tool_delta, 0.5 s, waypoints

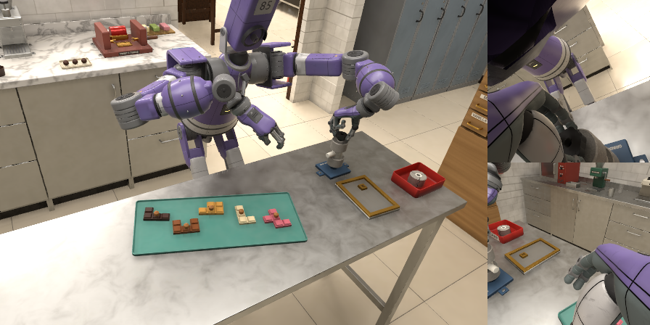R 127 630 1015, 31 88 35, 76 0 -65, 70, tips 15 4 124, 24 89 126, 7 89 125, -10 40 66. L 397 678 1147, -1 100 0, 72 0 -70, 30, tips 15 -24 124, 24 -68 125, 6 -69 125, -10 -43 56. Base. Camera 833, 4 58 81, 100 -8 0

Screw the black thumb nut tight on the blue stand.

R500500500500500500499t500500500i500500500m500500500r500500499 L500499501500501452505t500503500i501497500m501497500r500500500 B500500500
